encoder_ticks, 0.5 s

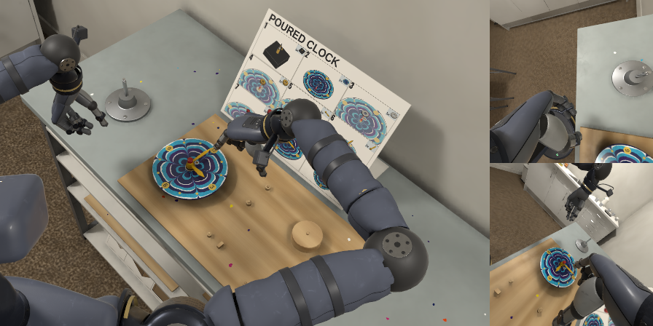R joints 120 69 -122 101 124 -53 -40, 514 -292 176, 2 3 -100, 50 87 4, 71, tips 15 -13 123, 15 104 124, 6 44 74, -9 40 66, -21 39 60. L joints 88 17 -80 72 84 -100 139, 599 37 147, -5 -57 -82, -7 -81 58, 32, tips 15 -23 124, 24 -70 125, 6 -70 125, -10 -41 66, -22 -39 60. Torso joints 632. Base. Camera -191 -281 1112, 60 -2 -80, 5 -100 6
3418,2834,661,3202,3455,1450,1588,71,15,-13,123,15,104,124,6,44,74,-9,40,66,-21,39,60,3045,2242,1141,2866,3002,911,3634,32,15,-23,124,24,-70,125,6,-70,125,-10,-41,66,-22,-39,60,632,0,0,2048

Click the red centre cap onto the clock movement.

done
